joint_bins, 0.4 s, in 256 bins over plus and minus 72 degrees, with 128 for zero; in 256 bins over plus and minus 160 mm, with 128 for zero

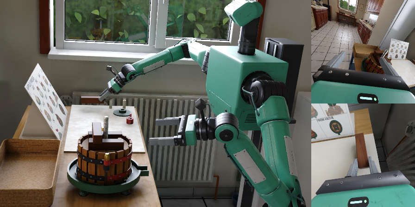R joints 100 95 -121 103 -119 27 31, 547 -630 74, 70 -7 -71, -10 -100 0, 31. L joints 4 41 31 127 -105 64 -5, 539 415 314, 88 -42 -20, -40 -91 12, 110. Torso joints 589. Base. Camera 889 1539 801, -27 -91 -32, -96 26 7

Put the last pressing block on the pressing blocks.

128 127 139 145 135 138 118 50 128 128 128 128 128 128 128 255 128 128 128 128
